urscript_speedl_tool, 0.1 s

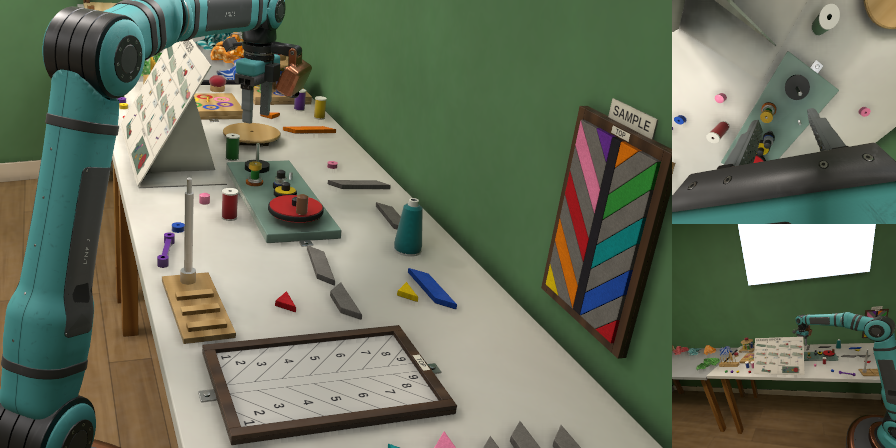R -127 530 1729, 0 100 0, 42 0 91, 64. Base. Camera 690, 3 41 91, 100 -8 0

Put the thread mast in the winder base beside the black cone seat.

speedl(in_tool([-0.034, -0.214, -0.088, -0.01, 0.00, -0.77]), a=5)
rq_move(106)
set_base([0.000, 0.000, 0.00])
